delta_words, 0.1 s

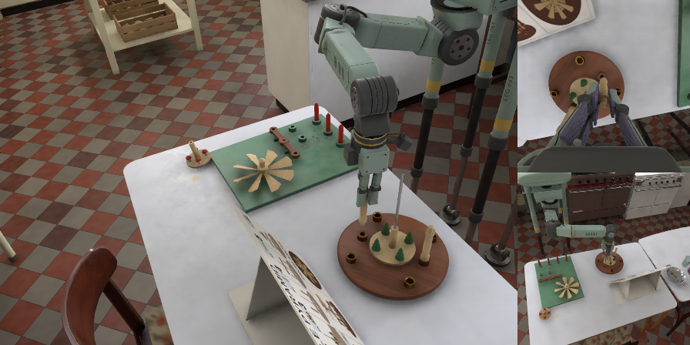R 166 688 723, -1 100 1, -14 -1 99, 15. Base. Camera 846, -6 64 77, 100 9 0

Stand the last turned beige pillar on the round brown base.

R right 1 down 14 near 5 tipaway 0 close 7 B500500500
